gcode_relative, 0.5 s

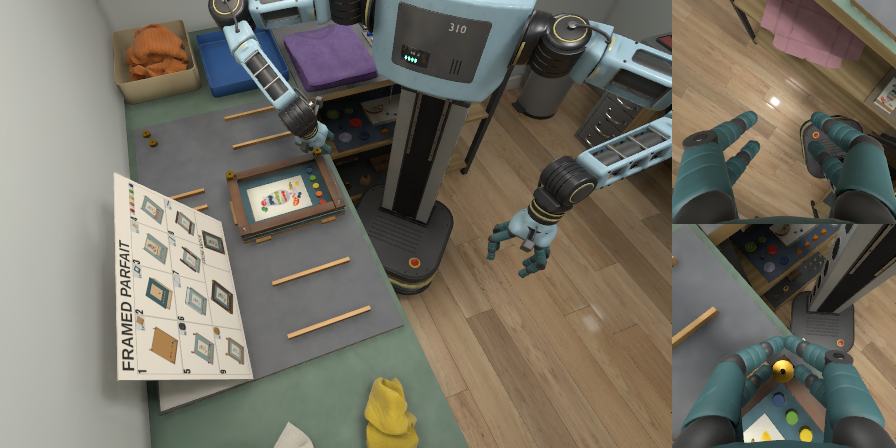R 235 -243 865, -50 -4 -86, -9 100 0, 0, tips 18 -6 130, 19 8 130, -19 18 130, -19 -21 131. L 403 313 904, 24 -4 -97, -17 -99 0, 55, tips 19 35 131, 19 -35 131, -19 -35 131, -19 35 131. Base. Camera 908 134 1636, -49 -24 -84, -43 90 -1

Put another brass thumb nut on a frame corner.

T1 G91 G1 X-0.4 Y-0.5 Z-4.6 A0.0 B0.0 C0.0 S0.5
T1 M100 (thumb) 0.0 -1.6 0.2
T1 M100 (index) 0.0 1.6 0.7
T2 G91 G1 X0.0 Y0.0 Z0.0 A0.0 B0.0 C0.0 S55.3
